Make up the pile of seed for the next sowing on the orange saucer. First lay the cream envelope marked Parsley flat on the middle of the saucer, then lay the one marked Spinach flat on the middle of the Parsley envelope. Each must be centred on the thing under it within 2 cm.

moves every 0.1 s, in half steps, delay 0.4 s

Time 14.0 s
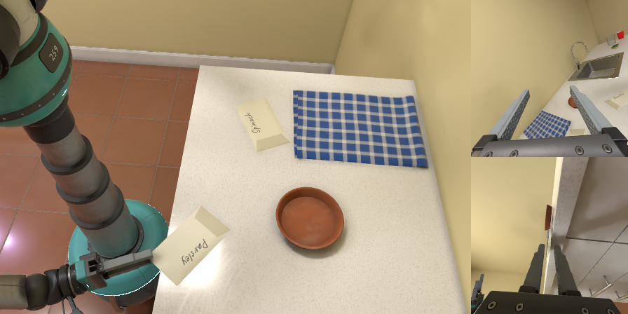C555 R455708333594500533500600500018e368648302 L486609436565506424429540442080e395644500

hold
R500500500500500500497
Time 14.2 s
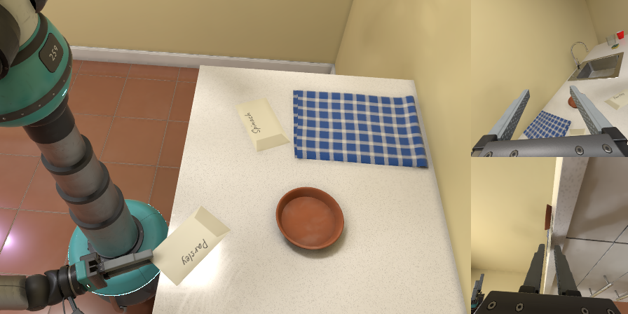C555 R455708333594500533500600500018e368648302 L486609436565506424429540442080e395644500

hold
R500498500500500500497
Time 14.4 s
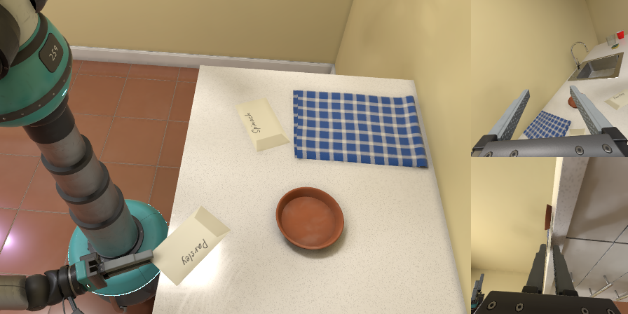C555 R455708333594500533500600500013e368648302 L486609436565506424429540442080e395644500

R500484500e500486487
R502466501e501470474
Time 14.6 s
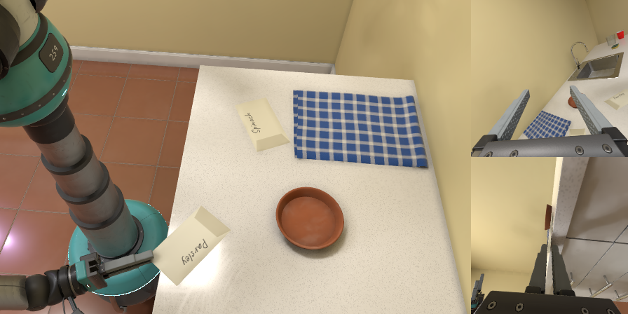C555 R455708333594500533500600500009e368648302 L486609436565506424429540442080e395644500

R507452504e499464470
R516446506
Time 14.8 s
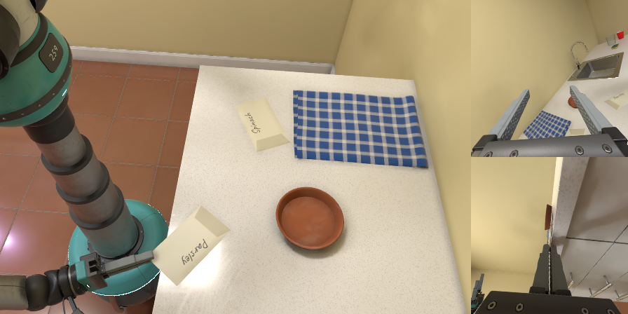C555 R455708333594500533500600500002e368648302 L486609436565506424429540442080e395644500

R526452507
R530462508
